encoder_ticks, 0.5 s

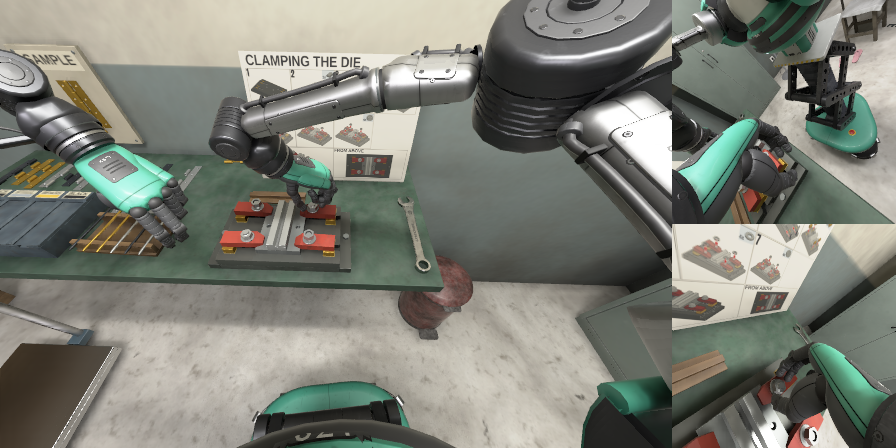R joints 115 0 -113 81 90 -101 144, 498 8 83, 0 0 -100, 36 -93 0, 25, tips 15 27 124, 24 67 125, 6 67 125, -10 40 66, -21 39 60. L joints 108 71 -97 104 131 -91 -89, 395 250 132, 1 -1 -100, 54 84 0, 26, tips 15 -27 125, 24 -67 125, 6 -68 125, -10 -40 66, -21 -40 59. Torso joints 231. Base. Camera 143 -8 428, 64 -7 -76, -9 -100 1
3357,2048,765,2970,3068,893,3688,25,15,27,124,24,67,125,6,67,125,-10,40,66,-21,39,60,3275,2851,946,3233,3537,1017,1035,26,15,-27,125,24,-67,125,6,-68,125,-10,-40,66,-21,-40,59,231,0,0,2048

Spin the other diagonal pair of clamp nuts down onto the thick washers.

3376,2066,775,3004,3057,898,3657,27,15,26,124,24,68,125,6,68,126,-10,40,66,-21,39,59,3275,2857,947,3239,3536,1033,1059,25,16,-27,125,24,-67,126,6,-67,125,-10,-40,66,-21,-40,59,231,0,0,2048
